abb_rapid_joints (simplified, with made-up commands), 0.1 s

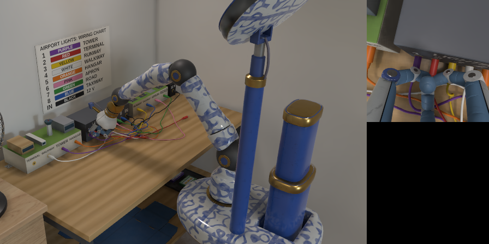R joints 2 36 5 91 1 23 109, 689 35 25, 50 8 -86, -26 -94 -23, 10, tips 0 -3 130, 6 14 129, 18 -10 95. Torso joints 394. Base. Camera -516 1185 960, 49 -74 -46, -82 -57 4
MoveAbsJ [2.0,35.8,5.3,91.3,1.3,23.1,108.9], v10, fine, tool0;
g_MoveTo 9.7;
Set_thumb [0.0,-3.3,130.0];
Set_index [5.8,13.5,128.5];
Set_middle [17.7,-10.3,95.2];
Set_torso [393.9];
Set_base [0.0,0.0,0.0];

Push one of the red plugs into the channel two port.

MoveAbsJ [2.2,36.0,5.4,91.2,1.5,23.2,108.7], v10, fine, tool0;
g_MoveTo 7.1;
Set_thumb [0.0,-1.8,128.8];
Set_index [6.9,10.2,129.8];
Set_middle [17.6,-10.2,95.3];
Set_base [0.2,0.0,0.0];
